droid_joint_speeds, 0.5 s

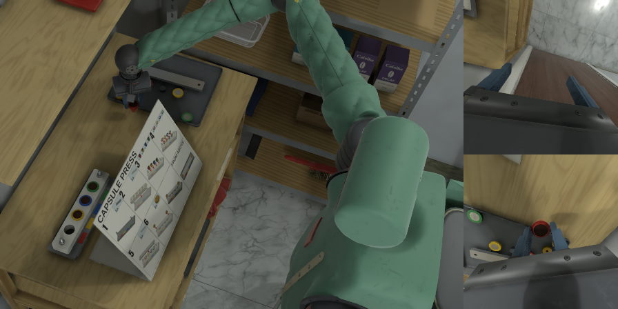R joints 92 62 -119 92 -90 62 -93, 765 -518 83, -1 0 -100, 84 54 0, 36. L joints 68 38 -68 86 -108 96 -137, 887 231 208, 0 0 -100, 0 100 0, 110. Torso joints 769. Base. Camera 287 568 1635, 7 -54 -84, -96 -27 10

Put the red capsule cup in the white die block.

[-0.03, -0.33, 0.08, -0.14, 0.05, 0.04, 0.17, 0.69, 0.00, 0.00, 0.00, 0.01, 0.00, 0.00, 0.01, 0.00, -0.002, 0.000, 0.000, 0.000]
